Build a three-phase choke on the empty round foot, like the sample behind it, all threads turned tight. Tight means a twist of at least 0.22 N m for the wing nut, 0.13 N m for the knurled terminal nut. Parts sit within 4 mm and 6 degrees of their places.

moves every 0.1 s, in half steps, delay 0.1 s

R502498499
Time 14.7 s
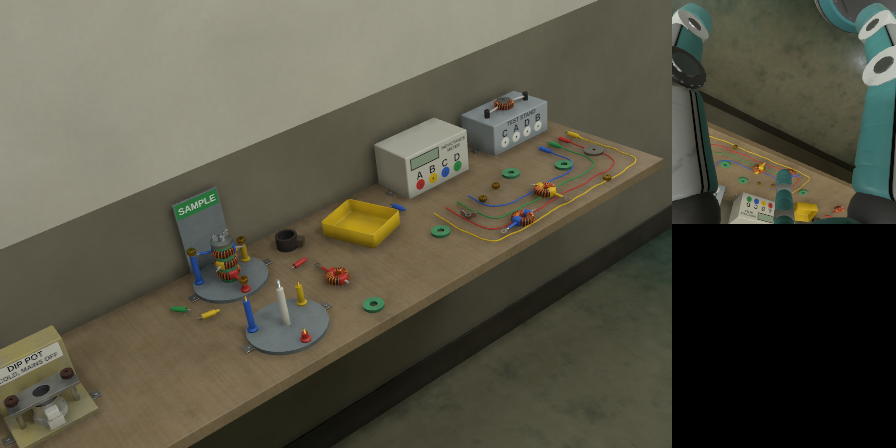C531 R720684630500600500404500473158t500410647i585472647m553573647r447573647l415472647e723559549

B501501500
B505505500
B511510500
B516515500
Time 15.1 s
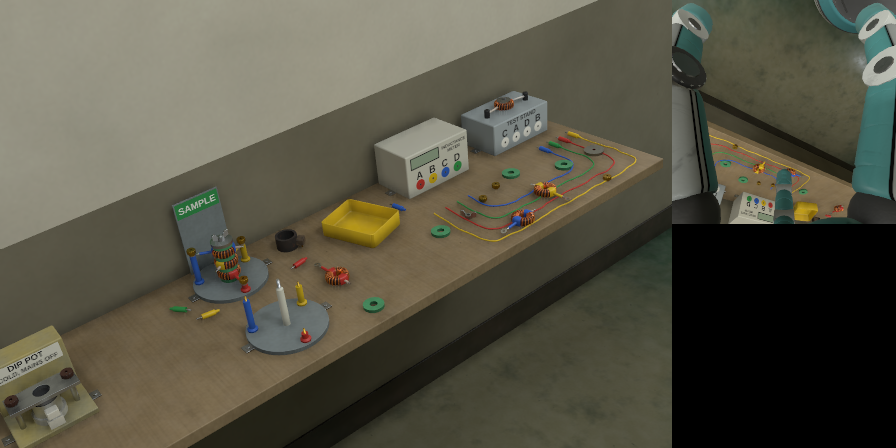C531 R718684631500600500404500473158t500410647i585472647m553573647r447573647l415472647e721559551

R496500501 B521520500
B526525500
B530530500
B534533500
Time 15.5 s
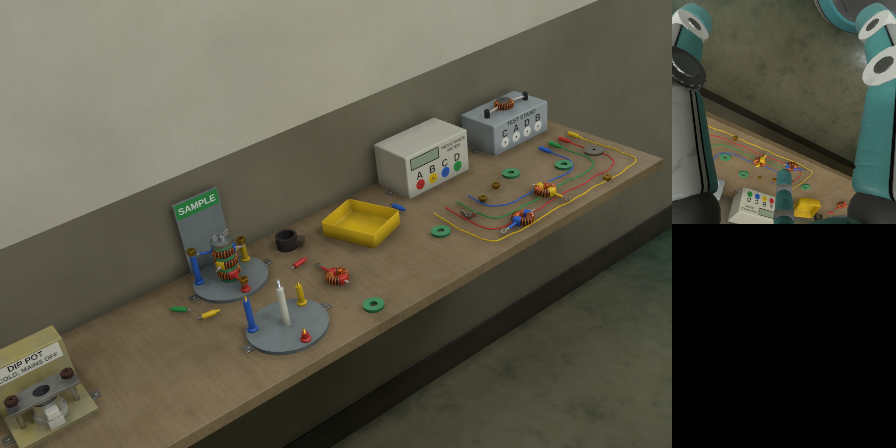C531 R705684638500600500404500473158t500410647i585472647m553573647r447573647l415472647e708559558

B538536500
B542540500
B545543500
B547545500
